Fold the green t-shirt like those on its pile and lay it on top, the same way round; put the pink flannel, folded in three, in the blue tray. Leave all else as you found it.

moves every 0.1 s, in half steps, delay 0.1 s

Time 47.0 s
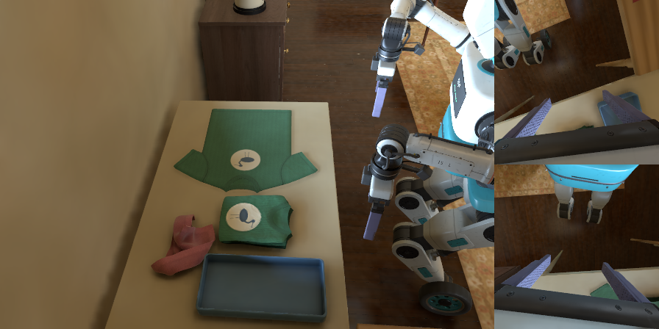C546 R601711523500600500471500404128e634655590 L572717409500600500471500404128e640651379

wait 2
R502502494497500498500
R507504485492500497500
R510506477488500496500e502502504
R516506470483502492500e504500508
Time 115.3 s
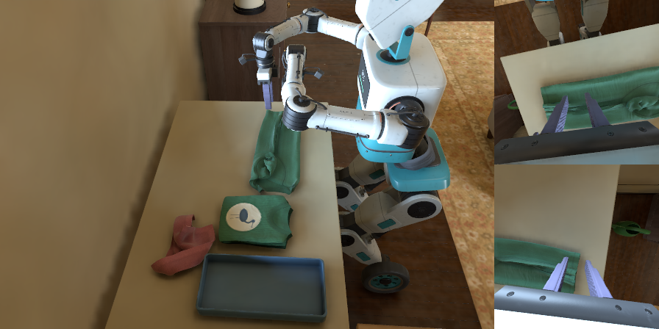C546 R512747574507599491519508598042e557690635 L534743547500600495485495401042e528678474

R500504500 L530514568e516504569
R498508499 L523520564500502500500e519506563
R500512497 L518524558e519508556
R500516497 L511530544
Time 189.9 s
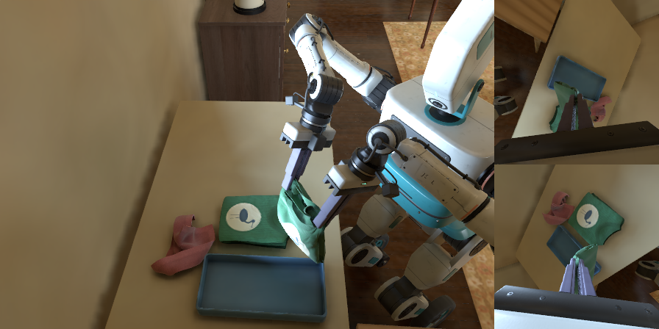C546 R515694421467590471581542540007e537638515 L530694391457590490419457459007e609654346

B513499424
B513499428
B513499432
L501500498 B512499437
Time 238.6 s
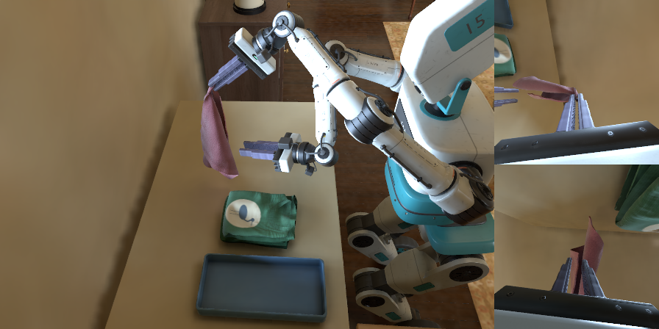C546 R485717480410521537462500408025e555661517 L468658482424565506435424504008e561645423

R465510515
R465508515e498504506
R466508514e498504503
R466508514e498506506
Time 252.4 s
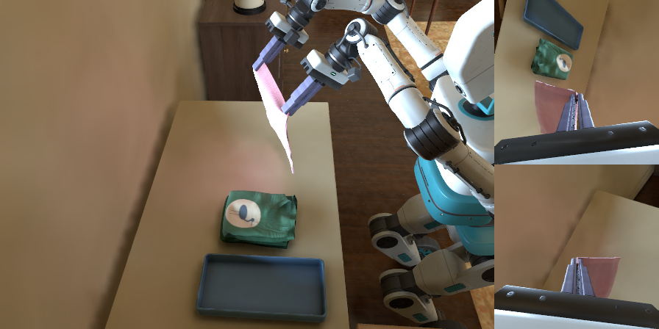C546 R498672520436576486570564531003e605645562 L518669462435576490430436467008e587638402

L501500498 B500500538
L500500497 B500500546
R498500499 B500500554
L501500498 B499500560
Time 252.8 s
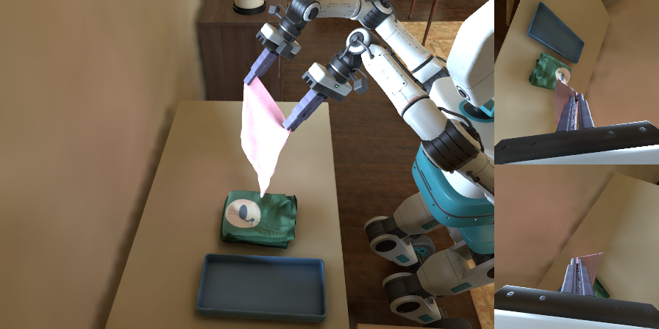C546 R491672499438576479566564540003e593645555 L518669444437576482435436458008e593638393

R500500497 L501500498500498500500 B499500566
B500500571
B500500575
L501500498 B500500577
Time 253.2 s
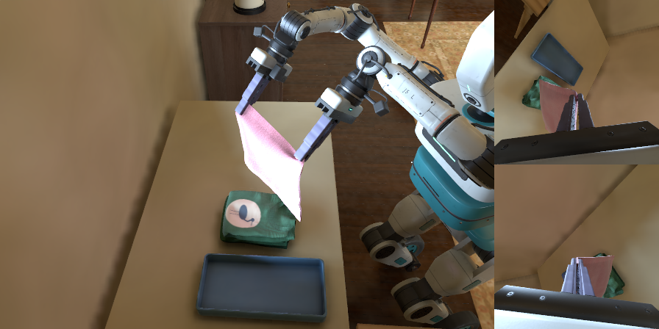C546 R486672457445576465554564554003e570645534 L525669411444576467447436444008e612638378

B500500579
B500500580
B500500580
B500500579
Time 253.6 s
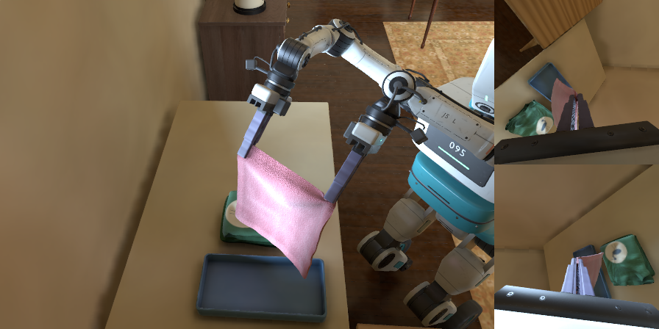C546 R490672420454576454542564564003e558645516 L538669383452576456460436434008e627638370

B500500577
B500500574
B500500570
B500500565
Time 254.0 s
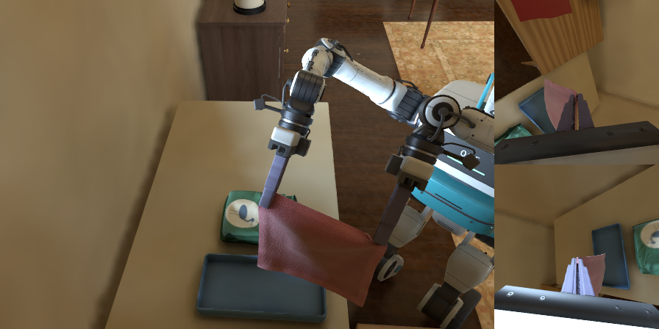C546 R505672377467576444524564573003e545645484 L562669354465576445479436426008e653638364

B500500558
L499498502 B500500551
B500500544
R499498502 L499500502 B500500537
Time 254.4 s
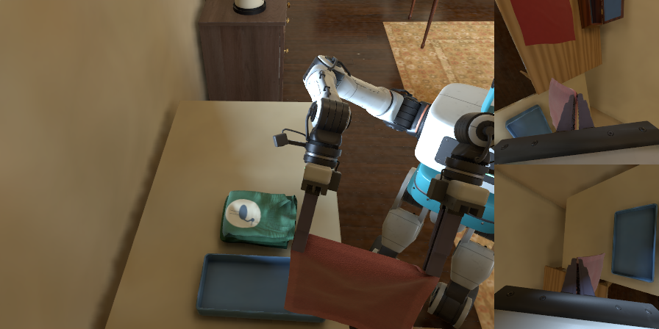C546 R518672355476576440513564576003e542645469 L577669340473576441490436423008e665638364

B500500528
R499500502 B500500519
R498500503 L499500502 B500500510
R498500503 L498500503 B502500499
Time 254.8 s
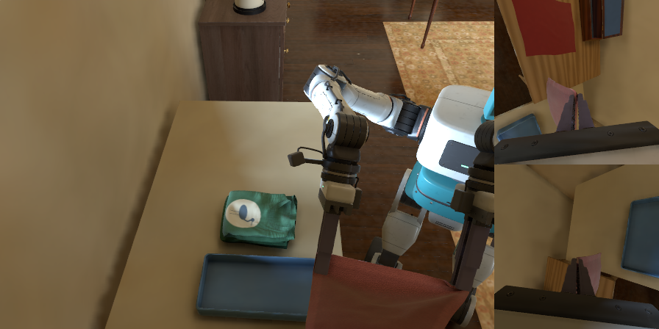C546 R527672345481576438507564576003e541645458 L587669334478576439496436423008e673638365

B508500486
L498500499 B517500472
R497502500 L497502498 B526499459
L496502499501502498500 B533498448
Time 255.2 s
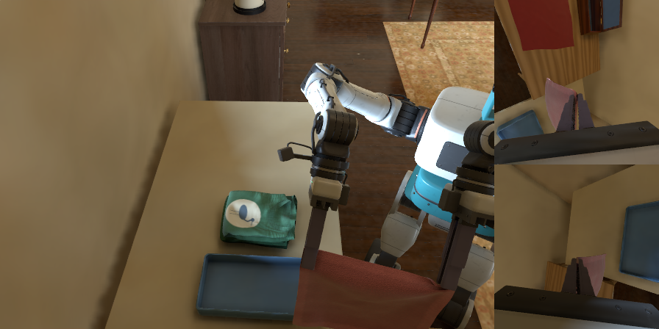C546 R518671349477576439511565576003e539645460 L577669335474576440492436423008e667638362

R496502502 B539498439
B542498432
B544497428
B544497428
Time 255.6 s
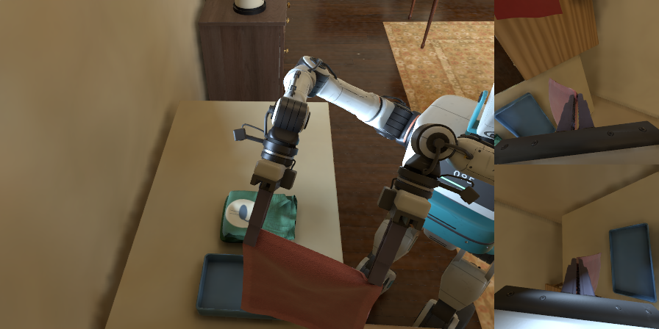C546 R489672365466576444525564572003e532645469 L545669339463576447476437426008e640638349

B542497431
L500500500499500502500 B538497437
R502498501 B533498446
B526499457
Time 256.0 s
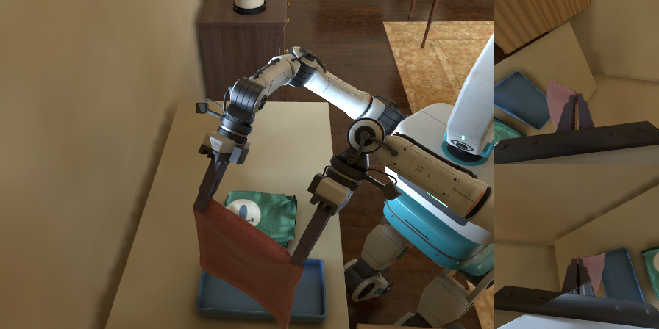C546 R463672387456576452539564566003e526645481 L512669351453576455461436433008e607638341

B518500470
R504498498 L504496498 B510500484
R504498495
hold
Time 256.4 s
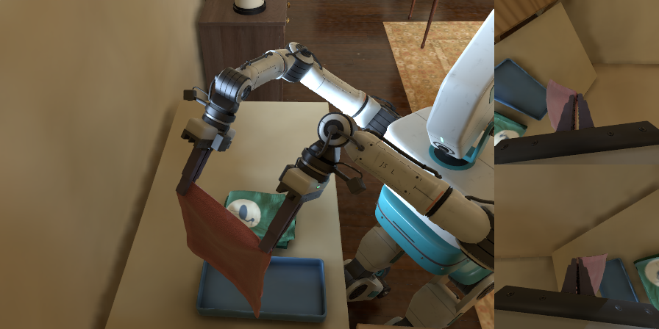C546 R454672397452576456544564562003e525645487 L500669357450576459457436436008e591638339

hold
L500502500
hold
hold
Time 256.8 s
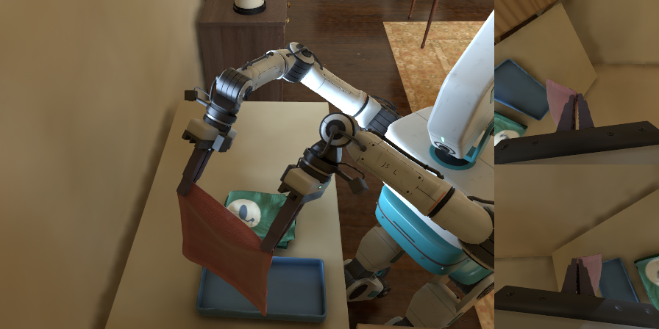C546 R455671397452576456544564562003e525645487 L501669357449576459457436436008e591638339

hold
hold
hold
hold
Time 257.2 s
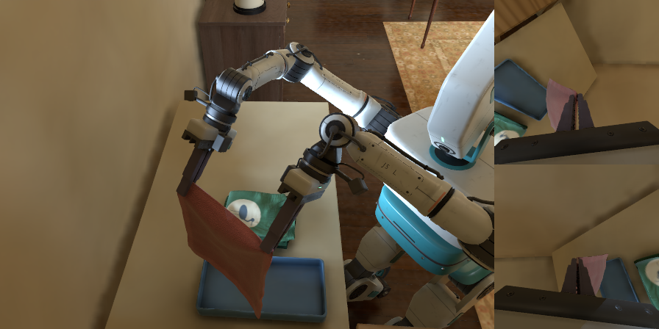C546 R455671397452576456544564562003e525645487 L501669357449576459457436436008e591638339

hold
hold
hold
hold
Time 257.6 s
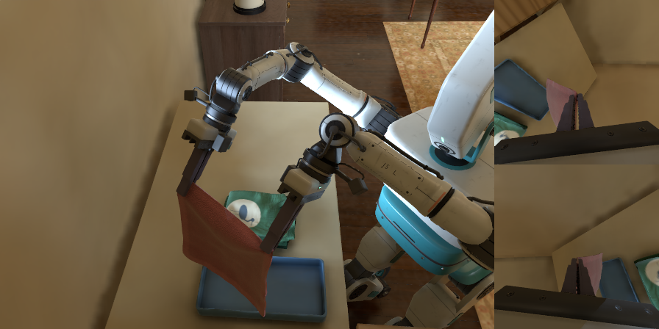C546 R455671397452576456544564562003e525645487 L501669357449576459457436436008e591638339

hold
hold
hold
hold
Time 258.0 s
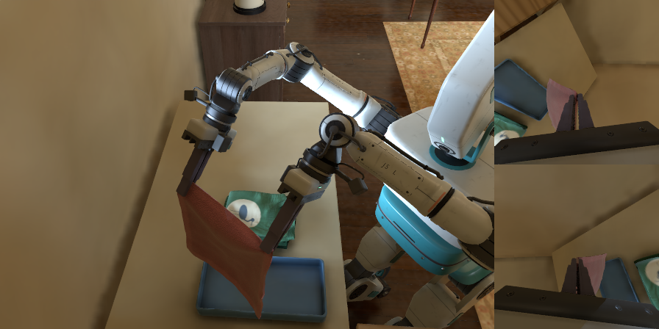C546 R455671397452576456544564562003e525645487 L501669357449576459457436436008e591638339

hold
hold
hold
hold
